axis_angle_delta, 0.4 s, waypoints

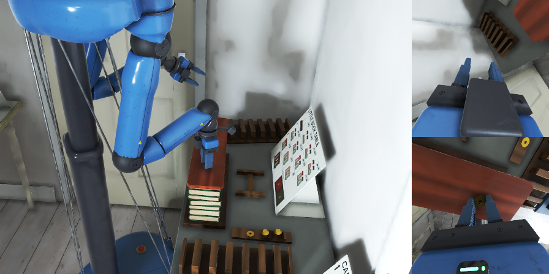R 283 -166 237, 0 0 -100, -7 -100 0, 27. L 429 227 369, 82 0 -58, -58 1 -82, 43. Base. Camera -271 -1291 1209, 36 74 -57, 90 -43 2

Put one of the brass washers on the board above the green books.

right position: 0.0 0.0 -0.5; rotation: -0.59 -0.48 0.65 0.3; gripper: 2.0
left position: 0.0 0.0 0.0; rotation: -0.41 0.74 0.53 0.3
base: 0.0 0.0 0.0
